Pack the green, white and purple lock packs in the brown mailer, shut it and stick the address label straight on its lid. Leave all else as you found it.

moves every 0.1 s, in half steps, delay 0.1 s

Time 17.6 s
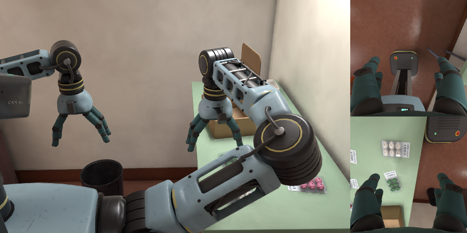C529 R522619430500600500400500491112t519434631i519566631m481566631r481434631e542577357 L433613431500600500600500509112t519566631i519434631m481434631r481566631e366571397

R499498498 L497500499
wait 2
R497500497
Re503496501 Le499494503
hold
Re504490501 Le497488505
Re504488501 Le497488505
Re504486501 Le496484506
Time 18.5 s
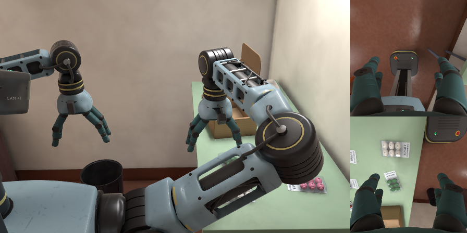C529 R522619430500600500400500491112t519434631i519566631m481566631r481434631e543576357 L433613431500600500600500509112t519566631i519434631m481434631r481566631e365570398

R499500498e507486502 Le496484506
Re507486502 Le496482506
Re507484502 L499500496e496480508
Re507482502 Le496480508
Re507480502 Le496478508
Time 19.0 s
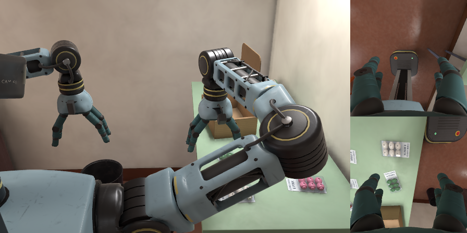C529 R522619430500600500400500491112t519434631i519566631m481566631r481434631e544573357 L433613431500600500600500509112t519566631i519434631m481434631r481566631e364566399

Re507478502 Le496476508
Re507476502 Le496474508
Re507474502 L497500499e496472508
Re507470502 Le497472509
Re505468503 Le497470509
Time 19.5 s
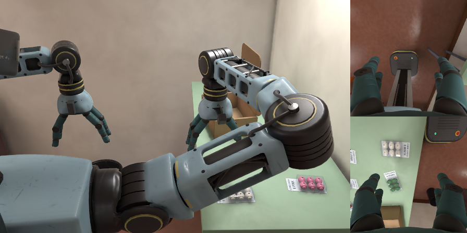C529 R522619430500600500400500491112t519434631i519566631m481566631r481434631e546568357 L433613431500600500600500509112t519566631i519434631m481434631r481566631e363561400

Re505466503 Le497470509
Re505466503 Le499470509
Re506466504 Le499470509
Re506464504 Le501468508
Re504464505 Le501468510
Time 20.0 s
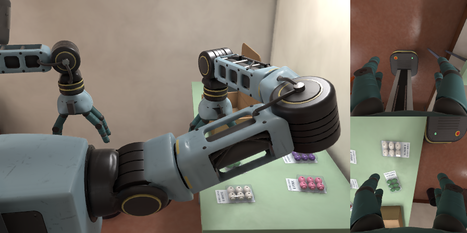C529 R522619430500600500400500491112t519434631i519566631m481566631r481434631e547561358 L433613431500600500600500509112t519566631i519434631m481434631r481566631e362554402

Re504464507 Le501470510
Re504464507 Le501470510
Re505464509 Le503470509
Re505464509 Le503468509
Re503464509 Le505468509
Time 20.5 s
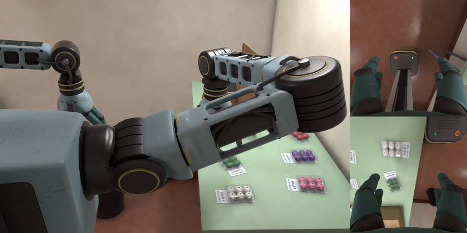C529 R522619430500600500400500491112t519434631i519566631m481566631r481434631e548553359 L433613431500600500600500509112t519566631i519434631m481434631r481566631e362547404

Re503466509 Le505470509
Re503468509 Le505472509
Re506472511 Le505472509
Re506472511 Le507470508
Re506474511 Le507470508
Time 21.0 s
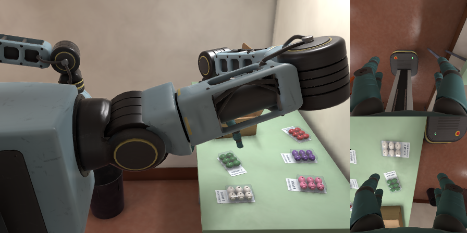C529 R522619430500600500400500491112t519434631i519566631m481566631r481434631e548545361 L433613431500600500600500509112t519566631i519434631m481434631r481566631e363541406

Re506474511 Le509470508
Re506478511 Le509470508
Re505482509 Le511470507
Re505486509 Le510470505
Re504490507 Le510472505
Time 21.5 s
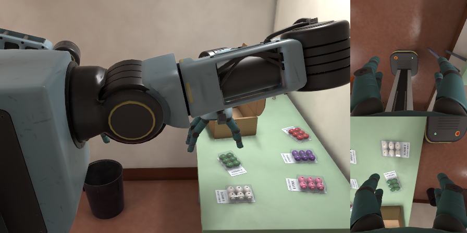C529 R522619430500600500400500491112t519434631i519566631m481566631r481434631e549539363 L433613431500600500600500509112t519566631i519434631m481434631r481566631e364534408

Re504492505 L497498499e510474505
Re503494503 Le510476505
Re501498502 Le510476505
Re500500500 Le512476504
Re498500501 Le512474504
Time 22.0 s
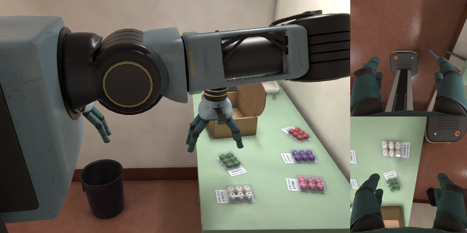C529 R522619430500600500400500491112t519434631i519566631m481566631r481434631e550537364 L433613431500600500600500509112t519566631i519434631m481434631r481566631e366528409

Re496500499 Le513474502
Re496500499 Le513476502
Re493500498 Le511480501
Re493500498 Le511484501
Re493498498 Le511484501
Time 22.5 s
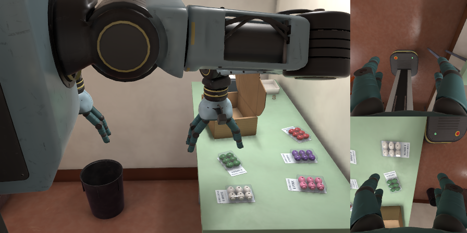C529 R522619430500600500400500491112t519434631i519566631m481566631r481434631e549537364 L433613431500600500600500509112t519566631i519434631m481434631r481566631e369523409

Re494498500 Le510486499
R499496496e494496500 Le508488499
Re494496500 Le508488499
Re494496500 Le508490499
Re494498500 Le508490499
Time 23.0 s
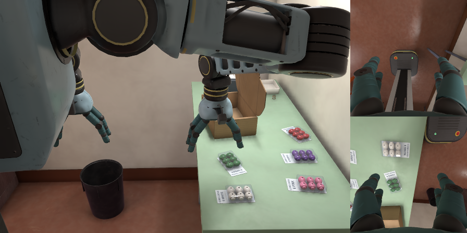C529 R522619430500600500400500491112t519434631i519566631m481566631r481434631e548536364 L433613431500600500600500509112t519566631i519434631m481434631r481566631e370520409

Re494498500 Le506492498
L499496498
Re494498502 Le504494499
R497496499
hold
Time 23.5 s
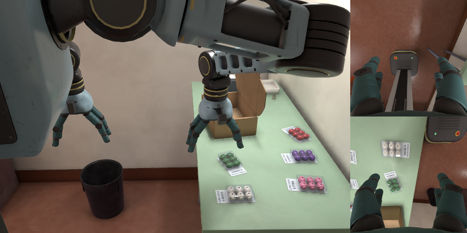C529 R522619430500600500400500491112t519434631i519566631m481566631r481434631e547535364 L433613431500600500600500509112t519566631i519434631m481434631r481566631e371518409

L497498497
Re498500501 Le502498499
hold
hold
hold
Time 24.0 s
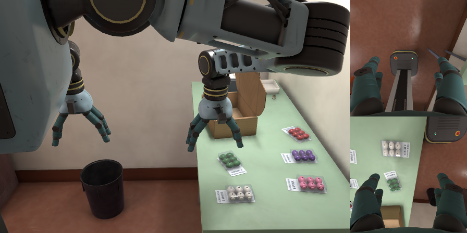C529 R522619430500600500400500491112t519434631i519566631m481566631r481434631e547534364 L433613431500600500600500509112t519566631i519434631m481434631r481566631e372517409

hold
L501498496499500498500
L509500484495500491500
L528504463487498479500
L554502435477496461500e475526500
L583490413465492440500e461534498
L606466401456484420500e446544495
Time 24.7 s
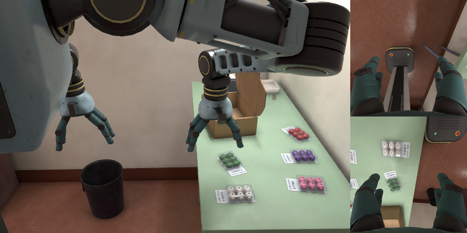C529 R522619430500600500400500491112t519434631i519566631m481566631r481434631e547534364 L438613426510599493599490510112t519566631i519434631m481434631r481566631e369519409

L622434406453472404500e435558490
L624396431453456391500e420572481
L607360474455436386500e408580470
L568342534461412389500e397586457
L515344594452384400500
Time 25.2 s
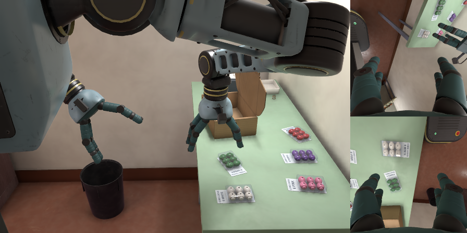C529 R522619430500600500400500491112t519434631i519566631m481566631r481434631e547534364 L465597409573564477567438541112t519566631i519434631m481434631r481566631e356530407

L455376642424358418500e398602422
L390436663392344435500e407606405
L330518652367340456500e414602390
L285576614365348476500e423586384
L263606561373362494500e431564390
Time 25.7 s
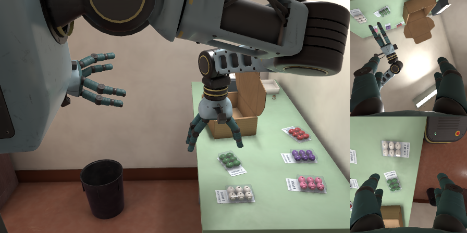C529 R522619430500600500400500491112t519434631i519566631m481566631r481434631e547534364 L455575438586521547460470587112t519566631i519434631m481434631r481566631e335548391

L260614502382382508500e438544398
L270610444388400519500e445530405
L290596396393420526500e451518411
L315572364398438530500e457506422
L342548349409454531500e463498432
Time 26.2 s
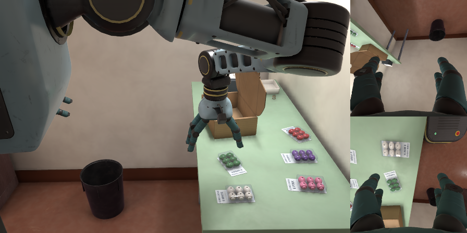C529 R522619430500600500400500491112t519434631i519566631m481566631r481434631e547534364 L405598439531576557405520525112t519566631i519434631m481434631r481566631e321558369

L369524350420468531500e470496443
L393508365431478527500e476494455
L418496388444486523500e482494466
L440492417460492518500e488494477
L464492449474496511500e494498487
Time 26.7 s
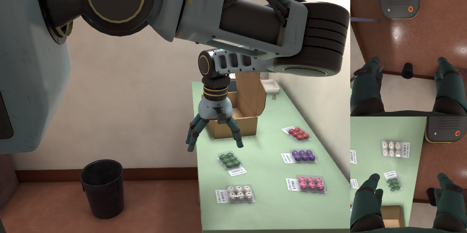C529 R522619430500600500400500491112t519434631i519566631m481566631r481434631e547534364 L378604408505599511400506493112t519566631i519434631m481434631r481566631e314556356

L482496472
hold
hold
hold
hold
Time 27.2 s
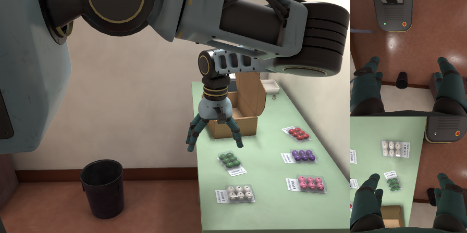C529 R522619430500600500400500491112t519434631i519566631m481566631r481434631e547534364 L373603401500600500400500491112t519566631i519434631m481434631r481566631e313556354

L497500499
hold
B503501496
B508504490
B514507483
R496500501 B520509477
B525511471
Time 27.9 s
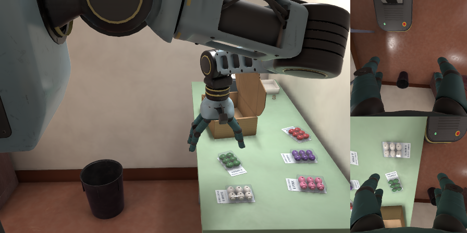C529 R523619430500600500400500494112t519434631i519566631m481566631r481434631e546535364 L374603405500600500400500493112t519566631i519434631m481434631r481566631e312556360

B530513464
B535515458
B540516453
B544518448
B548520443
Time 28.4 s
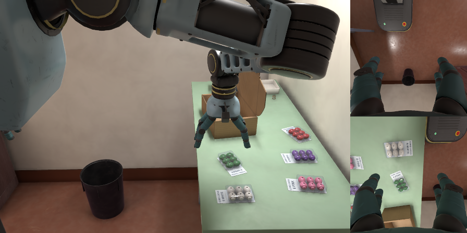C529 R527619432500600500400500507112t519434631i519566631m481566631r481434631e541535363 L376603428500600500400500507112t519566631i519434631m481434631r481566631e310556392

B551521438
B555522434
B558523431
B561524428
B563525426
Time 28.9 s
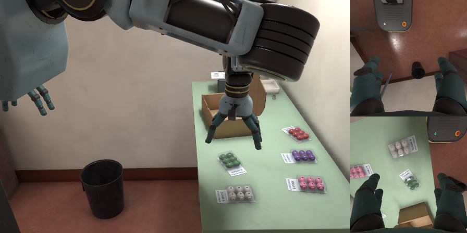C529 R536619433500600500405500530112t519434631i519566631m481566631r481434631e534534363 L388603465500600500405500530112t519566631i519434631m481434631r481566631e315556445

B564525424
B565525423
B566525422
B566526422
B565526423
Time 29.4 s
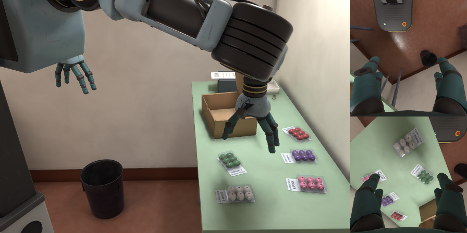C529 R547619432500600500417500556112t519434631i519566631m481566631r481434631e525534365 L414604504500600500417500556112t519566631i519434631m481434631r481566631e338556506

B564525424
B562524426
B561524428
B558523431
B555522434
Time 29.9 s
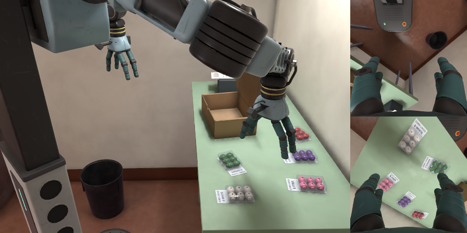C529 R557619428500600500436500577112t519434631i519566631m481566631r481434631e517534370 L450604534500600499436500577112t519566631i519434631m481434631r481566631e377556556

B552521438
B548520443
B544519448
B540517453
B535515458
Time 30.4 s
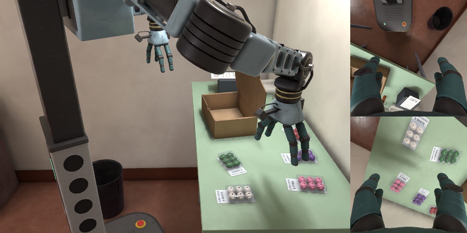C529 R564619423500600500455500589112t519434631i519566631m481566631r481434631e512534375 L483604550500600499454500589112t519566631i519434631m481434631r481566631e417556588

B530513464
B525511470
B519508476
B514506483
B508504490
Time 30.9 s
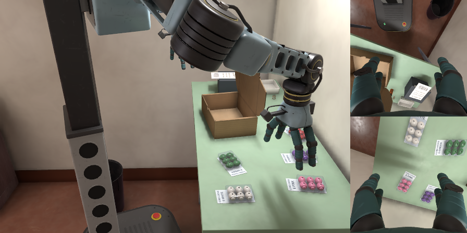C529 R568619419500600500466500594112t519434631i519566631m481566631r481434631e510534378 L504604556500600499466500594112t519566631i519434631m481434631r481566631e443556602

hold
hold
R496498499t500501500i500499500m500499500r500501500
R493502504500506500500t500512500i500488500m500488500r500512500
R489504512500514500500
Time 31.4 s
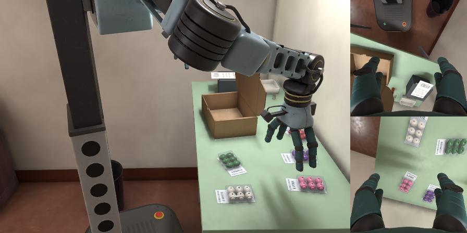C529 R568619418500600500468500595112t519434631i519566631m481566631r481434631e509534378 L506603556500600500468500595112t519566631i519434631m481434631r481566631e446556604

R479508524500530500500t500511500i500489500m500489500r500511500
R467512534500544500500t500511499i500490499m500490499r500510499
R455518542500558500500t500511500i500489500m500489500r500511500
R451520548500566500500t500510500i500489500m500489500r500511500
R446522552500572500500t500504500i500494500m500494500r500506500
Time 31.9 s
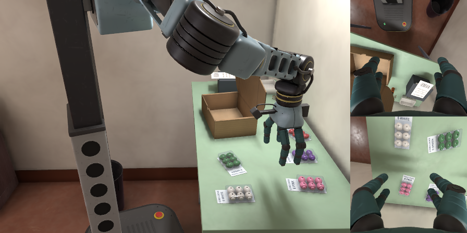C529 R563621423500600500491500600079t519453631i519549631m481549631r481451631e508536379 L506603556500600500468500595112t519566631i519434631m481434631r481566631e446556604

R447522556500574500500t500513499i500480499m500480499r500520499
R445522556500574500500t500504500i500495500m500495500r500505500
R447522556502574499500t500513498i500480497m500480497r500520497
R444524555502574499500t500495500i500507500m500507500r500493500
R446524554502576499500
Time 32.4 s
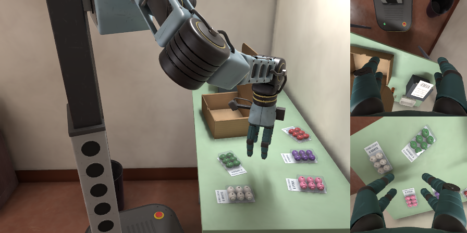C529 R552626435500600500543500590052t519465631i519533631m481533631r481467631e505544381 L506604556500600500468500595112t519566631i519434631m481434631r481566631e447556604

R444522555500576500500
R446522554500574500500
R450520551500568500500
R458518544500560500500
R467514534500546500500
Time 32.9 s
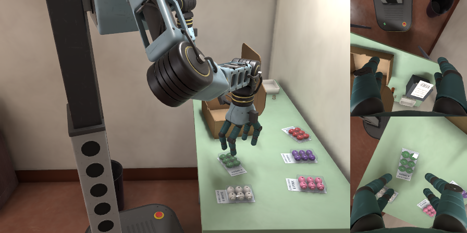C529 R541631446500600500584500554065t519459631i519541631m481541631r481459631e499554386 L506603556500600500468500595112t519566631i519434631m481434631r481566631e447556604

R476510523500532500500
hold
hold
hold
hold
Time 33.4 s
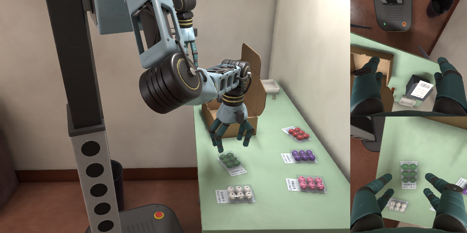C529 R536633451500600500594500534065t519459631i519541631m481541631r481459631e495559389 L506604556500600500468500595112t519566631i519434631m481434631r481566631e447556604

hold
hold
R496498499
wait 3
R498506501
R500514500
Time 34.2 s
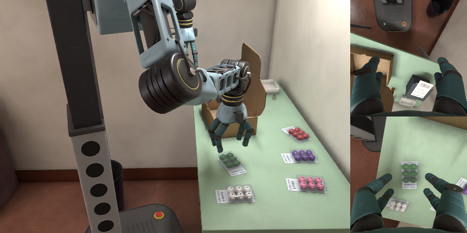C529 R536633451500600500594500534065t519459631i519541631m481541631r481459631e495559389 L506604556500600500468500595112t519566631i519434631m481434631r481566631e447556604

R500528500
R499538498
R499548498
R499550498
R498544501
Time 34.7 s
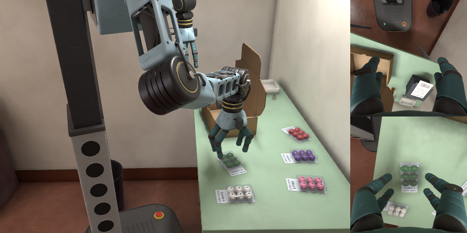C529 R536639450500600500594500534065t519459631i519541631m481541631r481459631e494561391 L506603556500600500468500595112t519566631i519434631m481434631r481566631e447556604

R497536499
R497526499
R497518499
hold
R498504501
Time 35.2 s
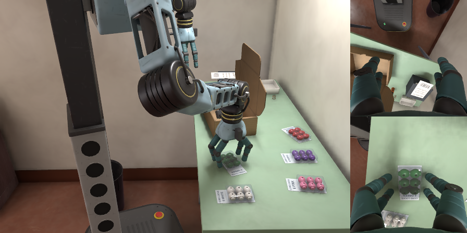C529 R536647450500600500594500534065t519459631i519541631m481541631r481459631e494564393 L506604556500600500468500595112t519566631i519434631m481434631r481566631e447556604

hold
hold
hold
Rt500512500i500489500m500489500r500511500
Ri500488500m500488500r500512500
Rt500512500i500488500m500488500r500512500
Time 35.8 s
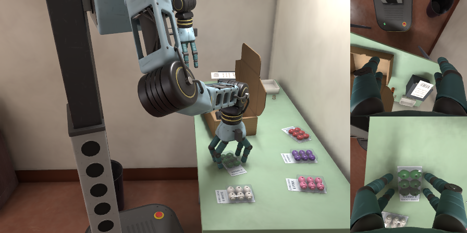C529 R536648450500600500594500534056t519465631i519537632m481537632r481463631e494564394 L506604556500600500468500595112t519566631i519434631m481434631r481566631e447556604

Rt500501500i500496500m500496500r500504500
Rt500502500i500497499m500497499r500503499
Rt500503500i500497499m500497499r500503499
hold
hold
Ri500497500m500497500r500503500
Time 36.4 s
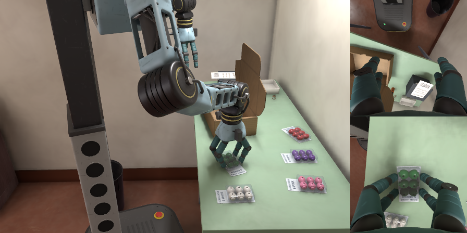C529 R536648450500600500594500534040t519473631i519529631m481528631r481472631e494564394 L506604556500600500468500595112t519566631i519434631m481434631r481566631e447556604

hold
Rt500502500
Ri500497500
R498496501m500497500r500503500
R498488501t500502500
R497478499i500497499
R498458501t500503499
R497438503500496500500i500496499m500497499r500503499
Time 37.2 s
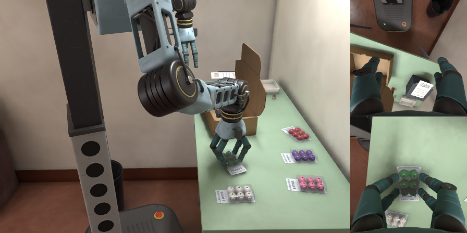C529 R536645450500600500594500534037t519474631i519528631m481527631r481473631e494564393 L506604556500600500468500595112t519566631i519434631m481434631r481566631e447556604

R497422516500484500500
R496416527500472500500
R494422546500454500500
R494432563500440500500
R496446588502432499500
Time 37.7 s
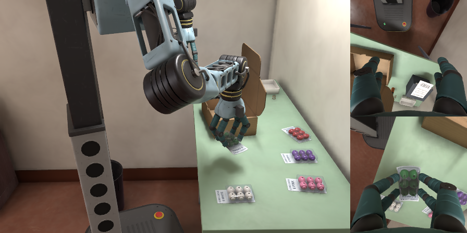C529 R535630456500600500586500551035t519475631i519526631m481526631r481474631e497560390 L506603556500600500468500595112t519566631i519434631m481434631r481566631e447556604

R500462606504430499500
R506478625508430497500
R510488638509432497500
R514494647511432496500
R514498654511432496500
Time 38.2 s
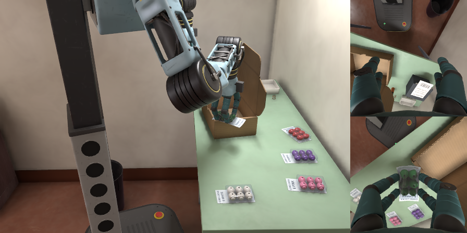C529 R536623481501600504550496586034t519476631i519526631m481526631r481474631e507568405 L506603556500600500468500595112t519566631i519434631m481434631r481566631e447556604

R514500654511434496500
R515502651513434496500
R516510640513440496500
R514524624511446496500
R513546595509460497500
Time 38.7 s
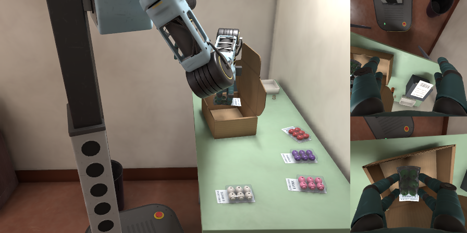C529 R540625513499599512504488599034t519476631i519526631m481526631r481474631e518572430 L506604556500600500468500595112t519566631i519434631m481434631r481566631e447556604

R512566566508472497500
R510580537
R508586516
R503576503502500499500
R501560497
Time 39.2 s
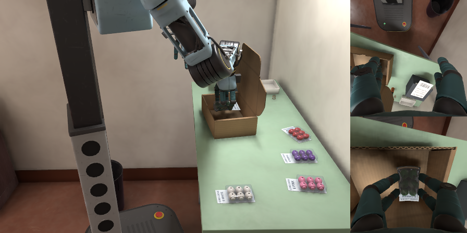C529 R542639525498599514487486598034t519476631i519526631m481526631r481474631e519571445 L506604556500600500468500595112t519566631i519434631m481434631r481566631e446556604

R499540496
R499524496
hold
hold
hold
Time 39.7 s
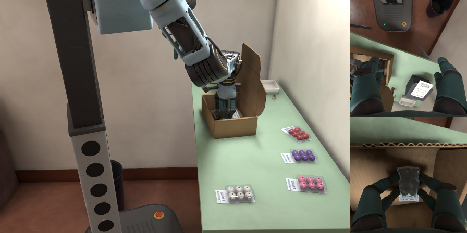C529 R542646525498599514487485598034t519476631i519526631m481526631r481474631e517572448 L506604556500600499468500595112t519566631i519434631m481434631r481566631e446556604

hold
hold
hold
R501498496
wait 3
Rt500501500i500498500r500502500
Rt500498500i500501500m500501500r500499500
Rt500494500i500505500m500505500r500495500
